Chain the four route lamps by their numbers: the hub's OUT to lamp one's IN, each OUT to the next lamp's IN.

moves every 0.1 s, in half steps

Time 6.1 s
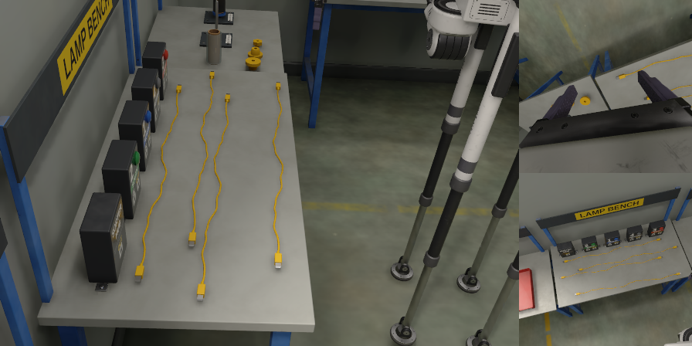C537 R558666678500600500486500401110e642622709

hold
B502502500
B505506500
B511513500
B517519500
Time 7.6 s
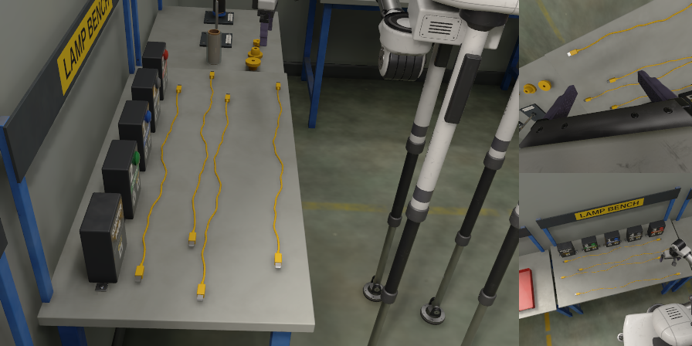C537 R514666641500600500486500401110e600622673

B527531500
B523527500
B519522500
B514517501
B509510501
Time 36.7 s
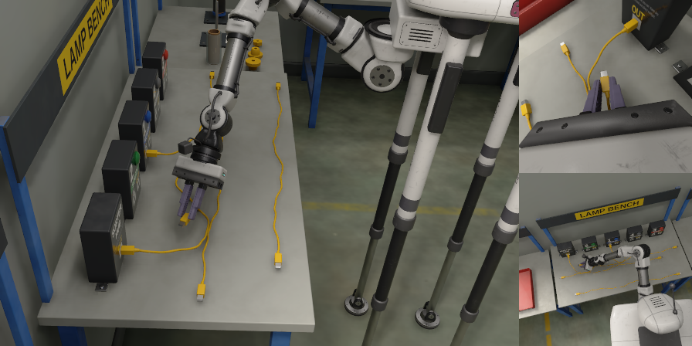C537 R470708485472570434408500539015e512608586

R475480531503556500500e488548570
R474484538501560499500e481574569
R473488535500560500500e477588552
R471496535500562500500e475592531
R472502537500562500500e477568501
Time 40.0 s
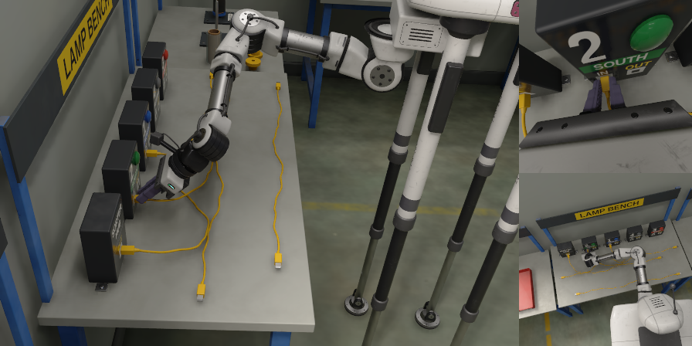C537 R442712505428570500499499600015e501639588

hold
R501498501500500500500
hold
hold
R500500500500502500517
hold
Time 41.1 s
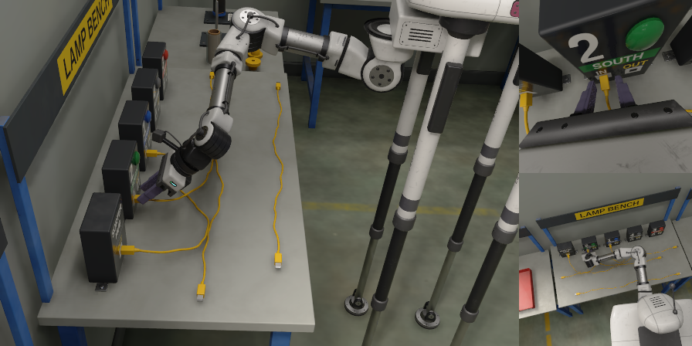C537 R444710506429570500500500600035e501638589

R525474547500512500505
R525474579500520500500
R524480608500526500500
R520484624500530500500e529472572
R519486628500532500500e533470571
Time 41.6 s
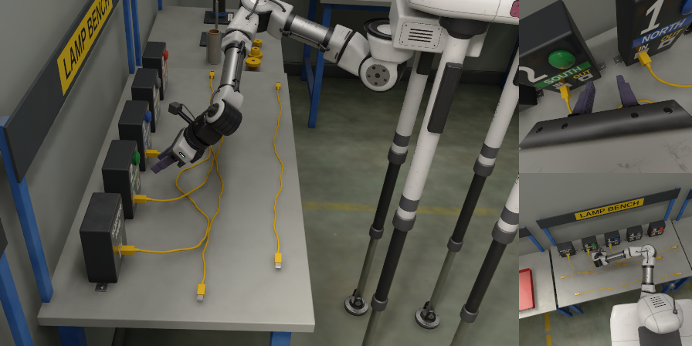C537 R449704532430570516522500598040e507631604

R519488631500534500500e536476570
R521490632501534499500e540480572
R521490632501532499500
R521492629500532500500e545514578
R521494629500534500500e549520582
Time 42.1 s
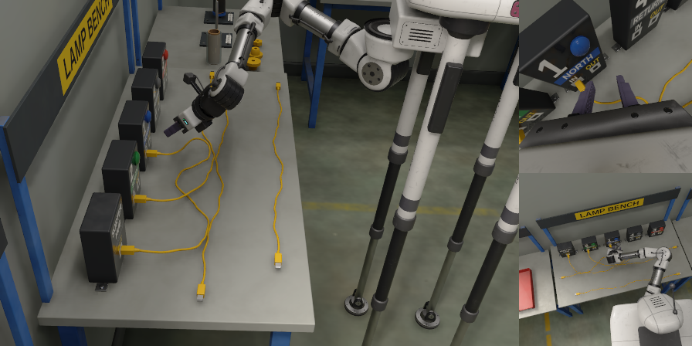C537 R455701568438570536550500586040e518628625

R521496629499534499500e553506570
R521496629500532500500e557492559
R524496629501532499500e556490551
R524498629501532499500e558492549
R524500629500534500500e557492544
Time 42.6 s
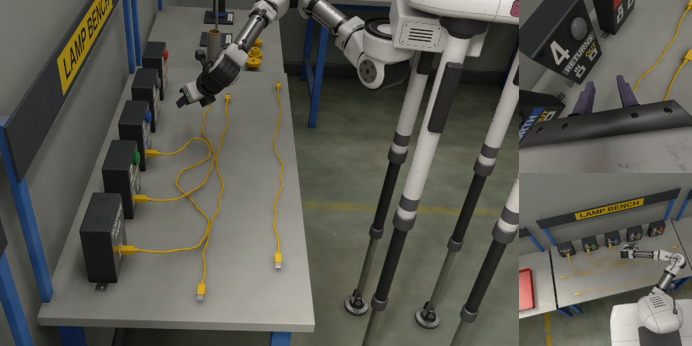C537 R460700604452570553574500567040e533627642

R524502629500534500500
R523504626500532500500
R523504626500532500500
R525506628500532500500e548500527
R525508628500532500500e542502522
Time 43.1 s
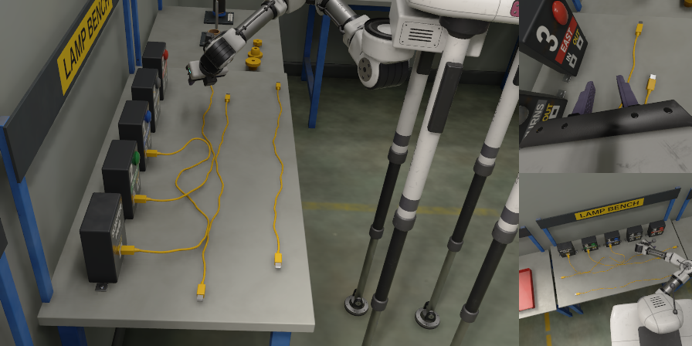C537 R466702639471571565591500541040e549627652

R525508625500532500500e536508519
R525510625500532500500e532514518
R523510623500532500500e526514516
R525514622500532500500e520516513
R523518615500530500500e515520511
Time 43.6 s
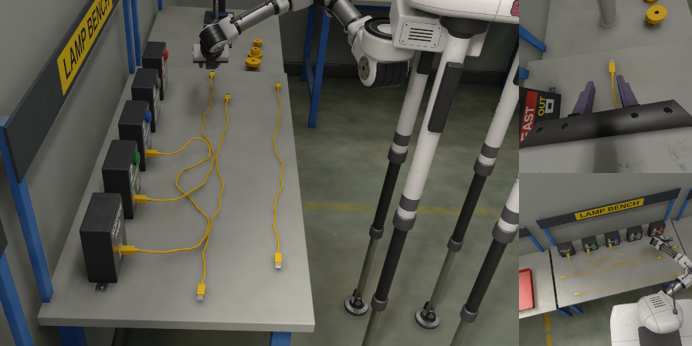C537 R472705673492571570599500511040e557630657

R519526590500522500500e505522507
R513530563501516499500e499522504
R506526532
R502522510
R500512500501500501500
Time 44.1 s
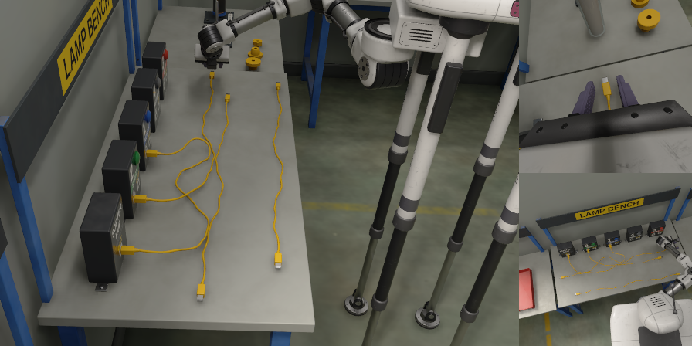C537 R474712685499571571600500501040e557636658

hold
hold
hold
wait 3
R497510500500500500496
R496522499500500500491
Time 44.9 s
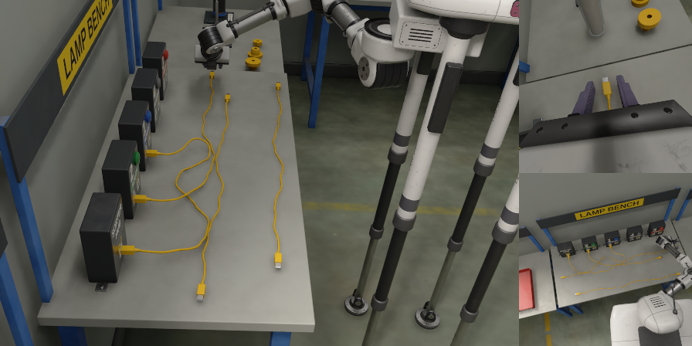C537 R474713685499570571600500501040e557637658

R496532499
R496536499
R499530499
R500520500
R500508500
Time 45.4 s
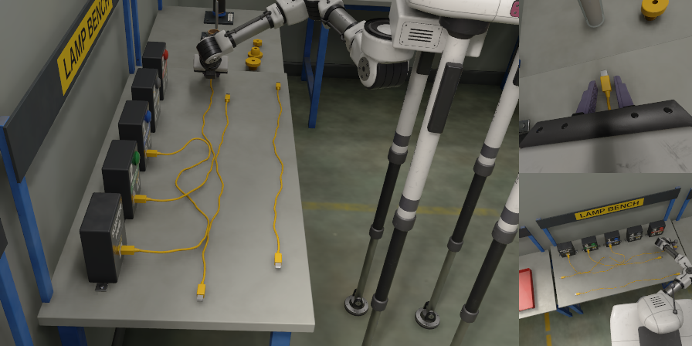C537 R473720684499570571600500501031e555642658

R500502500497500500469
hold
R500500503500500500500
hold
R500500500
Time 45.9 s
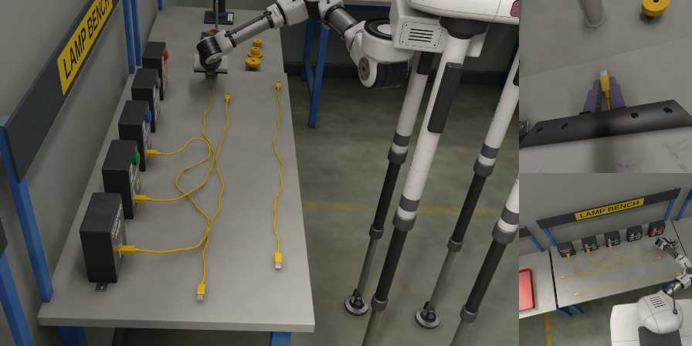C537 R473721684499571571600500501015e555642659

hold
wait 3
R500490497
R498480493500498500500
R494468473500490500500
R490460448500480500500e508462497
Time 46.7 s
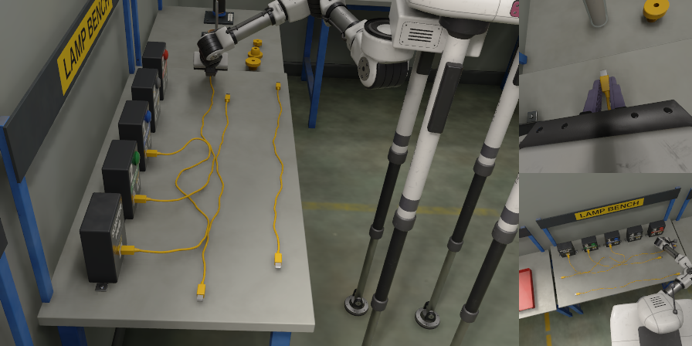C537 R472715680495571570600500507015e556639659

R485460419500468500500
R479462395500458500500
R477468382500454500500
R477476379500452500500e495472490
R477480377500452500500e489472488
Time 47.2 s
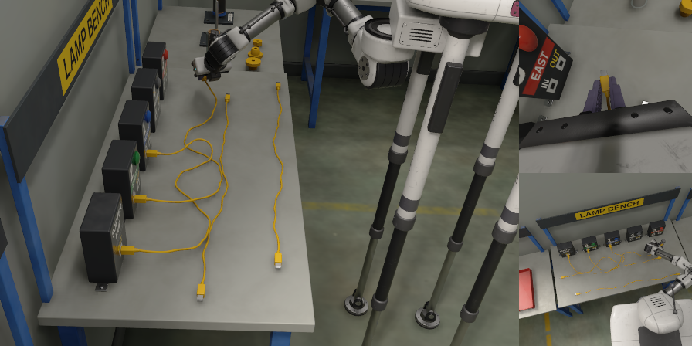C537 R467707650468571563589500546015e558630657

R477484374500452500500e487476488
R475488372500452500500
R478492372500452500500
R478496372500452500500
R478502372500450500500
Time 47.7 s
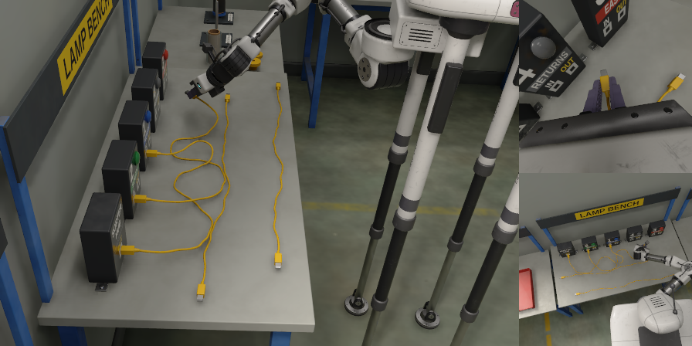C537 R462704615443570542559500581015e551626653

R479508371500450500500e459500479
R481510372500452500500
R482514371499452499500
R481520372497452500500
R480524382499456501500
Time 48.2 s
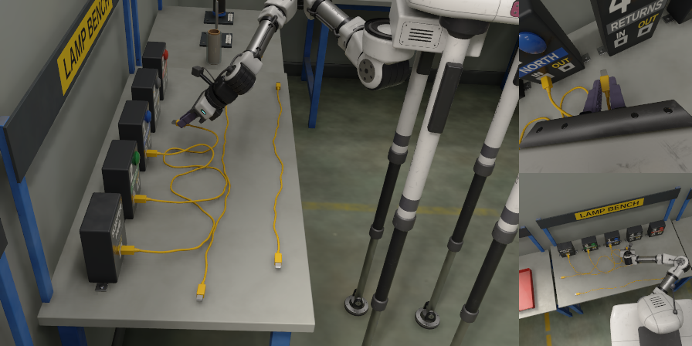C537 R457708580430571513518500598015e538629647

R478524396500462500500
R471520428500472500500
R464514459500484500500
R467508483500492500500
R477504495
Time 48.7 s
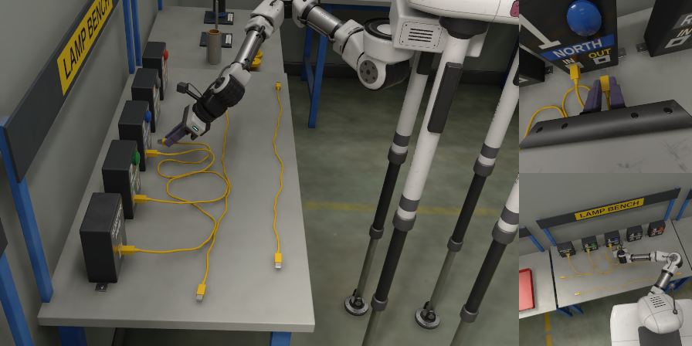C537 R449713566429571500499499600015e529634640

R489500501
hold
hold
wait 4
R493502502499500501500
R485502502
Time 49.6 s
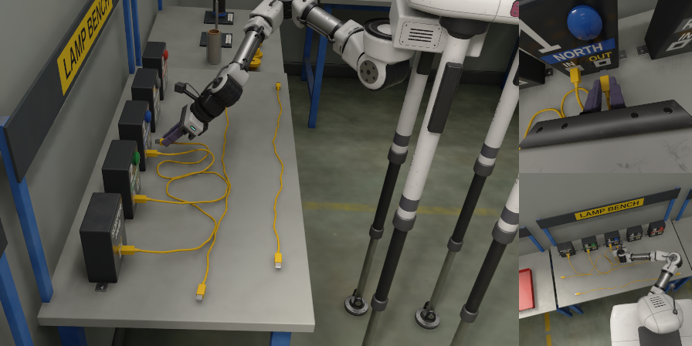C537 R448713566429570500499500600015e528635640

R480500501499500501500
R480500501
R480500501
R483500501
R482500502500500503500
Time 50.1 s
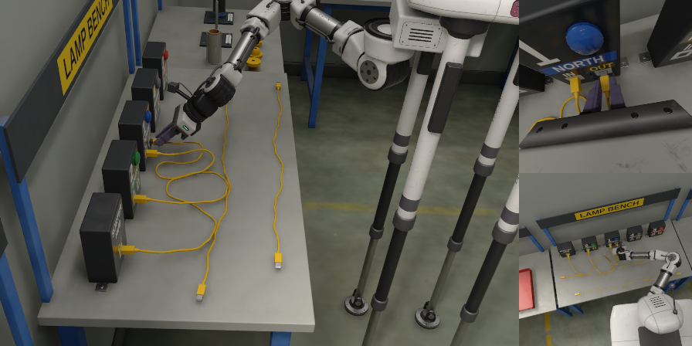C537 R444713566429570499499500600015e527636639

R475500501
R475500501499502504500
R473500503500502506500
R479502502
R482502502
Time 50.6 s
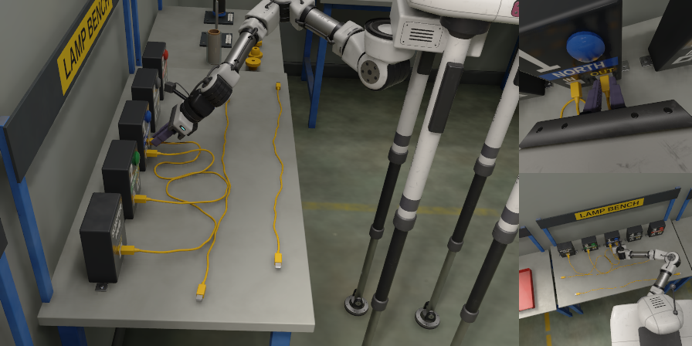C537 R441713566428570499499500600015e526636638

R492500500500500503500
R501500501500500500500e501492499
R504500501
hold
hold
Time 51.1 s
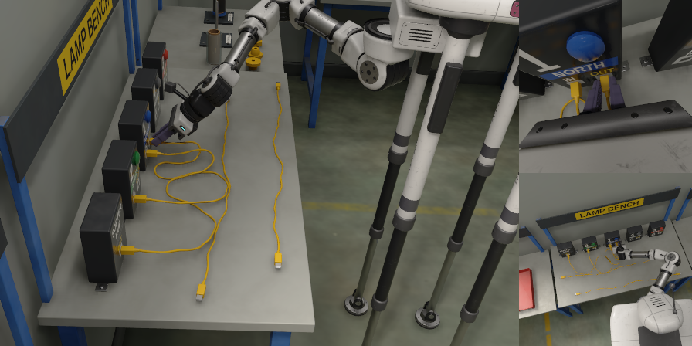C537 R441713566428570499499500600015e526635638

R500500500500502500517
hold
R499500501500500500500
R501498501
R504496501
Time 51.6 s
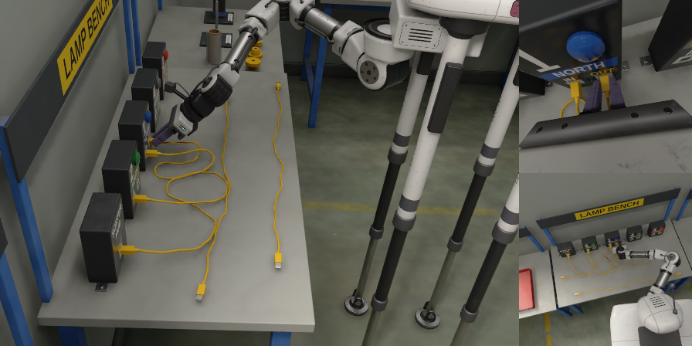C537 R441713566428570499499501600015e526635638

R510490498500500500521
R522478482500496503500
R529470462500488508512
R529468429499478513500
R528470404498468517500
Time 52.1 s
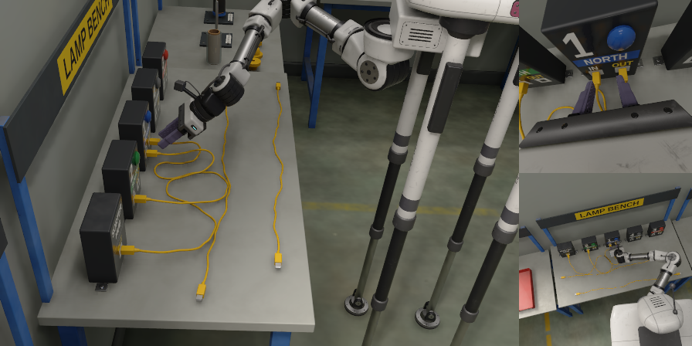C537 R448706555424564489487500599039e527633638

R528474385498464517500
R528476380495462517500
R529480378494460516500
R531484377495460514500
R531486377496460510500
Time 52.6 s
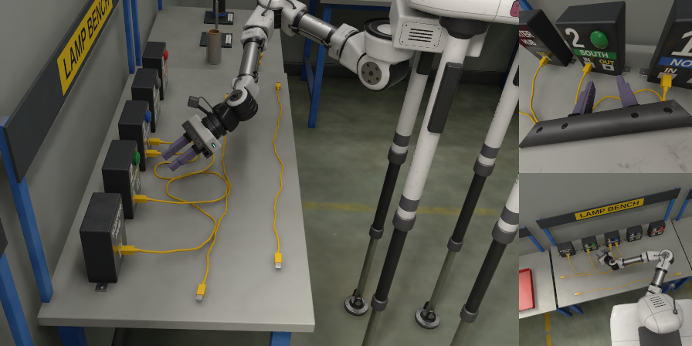C537 R457700522425552459452500588039e519639631

R532490378496460507500
R534494379497460503500
R536496379500460500500
R536500379501460499500
R538504381504458496500
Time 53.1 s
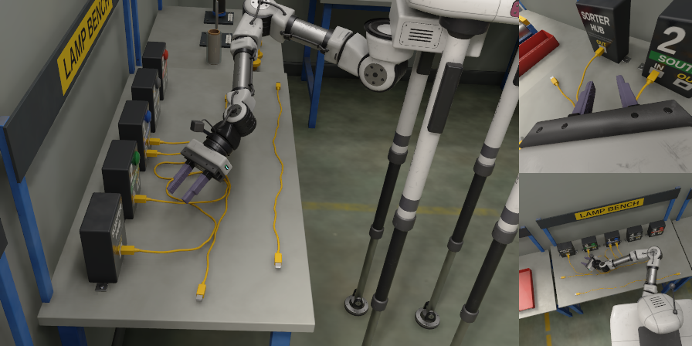C537 R467700488446551434423500563039e509638614

R537508382508458494500
R538510383511460494500
R539514385514460494500
R538516389515462492500
R532516408514468494500
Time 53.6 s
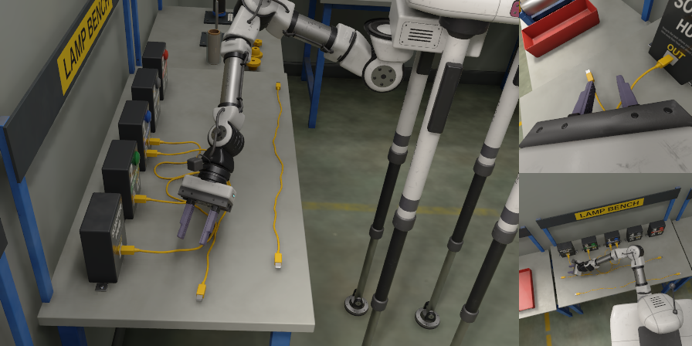C537 R478703457476562426405500531039e505620580

R526514429512476495500
R520514440511480497500
R517518445510480498500e538468392
R516528452510482498500e525496415
R511532470508488500500e509512449
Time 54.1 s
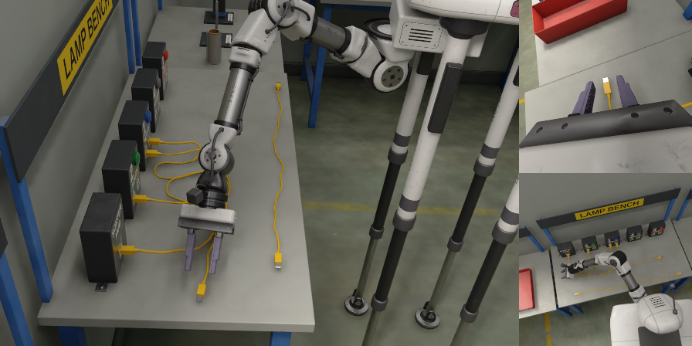C537 R483709443491570429401500512039e515609550

R505528488e496518480
R501516499e493514499
hold
hold
hold
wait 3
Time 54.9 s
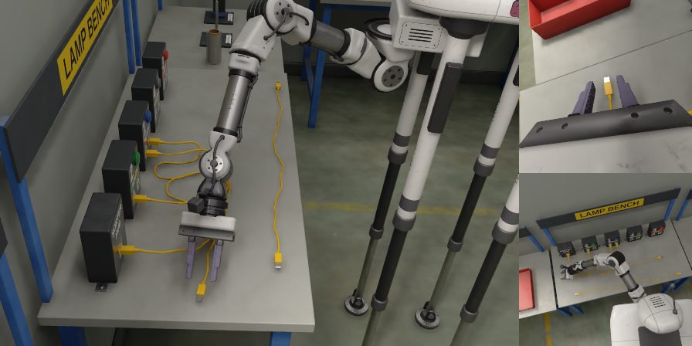C537 R483712442491570430401499512039e514612547

R500512500501500499496
R501524501501500499492
R500534503
R499538504
R501530501
